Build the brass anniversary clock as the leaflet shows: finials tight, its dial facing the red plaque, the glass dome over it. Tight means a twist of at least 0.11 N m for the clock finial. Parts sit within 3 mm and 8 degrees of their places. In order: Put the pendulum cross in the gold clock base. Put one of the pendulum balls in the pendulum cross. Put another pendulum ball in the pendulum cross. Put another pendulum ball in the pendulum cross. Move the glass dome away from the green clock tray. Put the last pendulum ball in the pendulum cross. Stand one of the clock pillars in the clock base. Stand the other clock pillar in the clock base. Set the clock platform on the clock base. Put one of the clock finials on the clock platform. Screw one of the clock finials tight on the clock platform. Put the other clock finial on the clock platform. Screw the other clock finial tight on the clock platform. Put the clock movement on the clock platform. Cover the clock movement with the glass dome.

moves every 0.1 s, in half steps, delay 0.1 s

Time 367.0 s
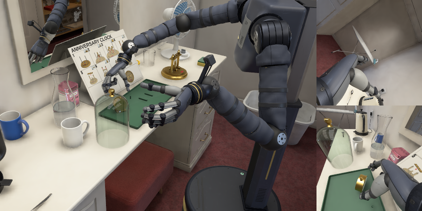C531 R460669560523587456412500453082t515498625i524595626m506595626r490540566l478540559e535603632 L494594418401488489490490599096t515512623i521394624m504394625r487393622l472396602e601647455

R509542483
R507536485e500514482
R505526488e499510486
R505518492e501508492
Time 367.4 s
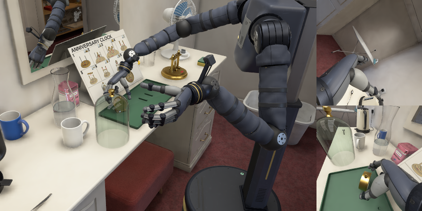C531 R462676557524586455412500453082t515498625i524595626m506595626r490540566l478540559e536608628 L494594418401488489490490599096t515512623i521394624m504394625r487393622l472396602e601647455

R504510496e500504496
R502504498e500502498
hold
hold
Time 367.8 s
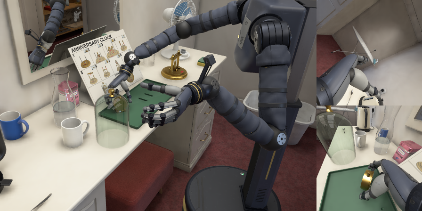C531 R462678556523586455412500453082t515498625i524595626m506595626r490540566l478540559e536609627 L494594418401488489490490599096t515512623i521394624m504394625r487393622l472396602e601647455

Rt500503500i500498500m500496500
Ri500497500m500495500
Rt500503500
Rt500503500i500497500m500495500
Rt500503500i500497500m500495500
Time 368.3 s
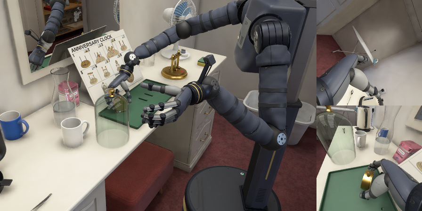C531 R462678556523586455412500453074t515502625i524592626m506590626r490540566l478540559e536608627 L494594418401488489490490599096t515512623i521394624m504394625r487393622l472396602e601647455

Rt500503500i500497500m500495500
Rt500503500i500497500m500495500
Rt500503500i500497500m500495500
Rt500503500i500497500m500500499
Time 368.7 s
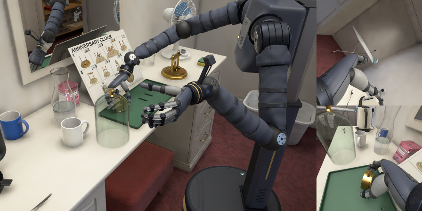C531 R462678556523586455412500453066t515505625i524588626m506585626r490540566l478540559e536608627 L494594418401488489490490599096t515512623i521394624m504394625r487393622l472396602e601647455

Rt500503500i500497500m500501500
Rt500498500i500497500
R500498500i500496500
R500494500
R500488500i500496500
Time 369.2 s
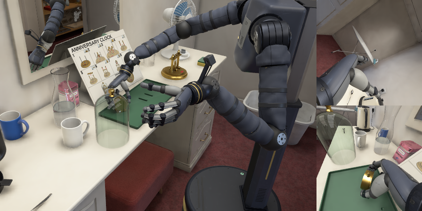C531 R462678556523586455412500453066t515504625i524584626m506586626r490540566l478540559e536608627 L494594418401488489490490599096t515512623i521394624m504394625r487393622l472396602e601647455

R500482502t500504500i499498499m500497499
R500478502t501519499i499492499m500490498r500500498l501500499
R500478500t502531496i499487498m500485497r500500497l501500497
R500486500t502531495i499487499m500484497
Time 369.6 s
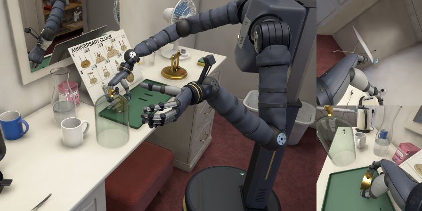C531 R462673556523586455412500453050t516514625i523577625m507581625r490540564l479540558e535606629 L494594418401488489490490599096t515512623i521394624m504394625r487393622l472396602e601647455

Rt501532492i499483497m499479495r500500497
R500504502i499485497m499478495r500500497l501500498
Rt497521494i499489498l500501498
R498504502t498516496i499495499m499486497r500500497l500500498
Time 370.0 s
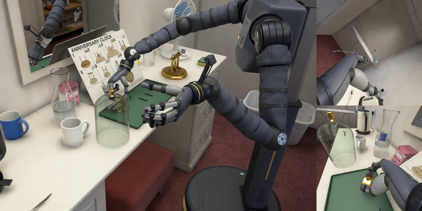C531 R462671556523586455412499453031t519524623i523565623m507575625r490540561l479540555e535605630 L494594418401488489490490599096t515512623i521394624m504394625r487393622l472396602e601647455

Rt497509498i500500501m499490498r500501498l500501498
R502510502500500500500t497502500i501505501m500494499
R502510502t496497501i501507502m500496500r499501501l500500501
hold
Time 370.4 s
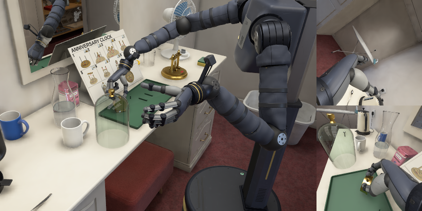C531 R462670556523586455412499453030t519525623i523566624m507574625r490541559l479541553e535604630 L494594418401488489490490599096t515512623i521394624m504394625r487393622l472396602e601647455

Rt496495501i500506501m499500500r500500502
Rt497488501i500514501m499510500r500500502l500500502
Rt497481500i500521500m500517500r500500502
Rt498482500i500519500m500517500r500500502
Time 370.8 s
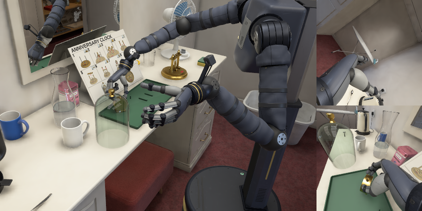C531 R462671556523586455412499453048t516515625i523577626m506579625r490541561l478540555e535605630 L494594418401488489490490599096t515512623i521394624m504394625r487393622l472396602e601647455

Rr500500502l500500502
Rt500496500i500504500r500500502
Rm500501500r500500502
Rr500500502l500500501
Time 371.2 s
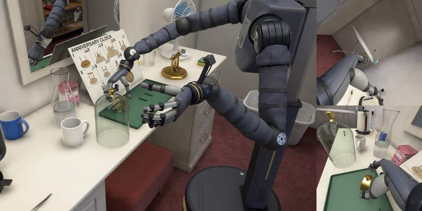C531 R462671556523586455412499453076t515501625i523593626m506592625r490541564l478540558e535605630 L494594418401488489490490599096t515512623i521394624m504394625r487393622l472396602e601647455

R500492500
R502480500502500498500r500499501
R502478500506494501500l501499501
R500486500508484505500
R500492498509476507500
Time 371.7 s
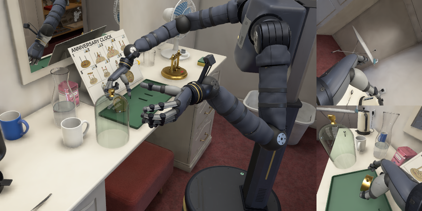C531 R462668556524588459414500448076t515502625i523593626m506593625r490540566l479539559e534602630 L494594418401488489490490599096t515512623i521394624m504394625r487393622l472396602e601647455

R500492498511474509500
R500490496513472511500
R500492498515470511500
R500492496513468511500
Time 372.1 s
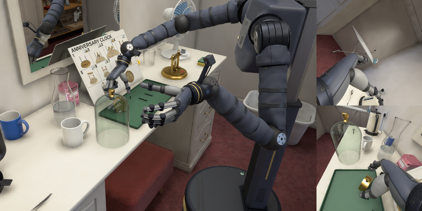C531 R462666556525593473427500432076t515502625i523593626m506593625r490540566l479539559e532601626 L494594418401488489490490599096t515512623i521394624m504394625r487393622l472396602e601647455

R502492496511468513500
R502494496511468513500
R502494500511470515500
R502494498509470515500e493486487
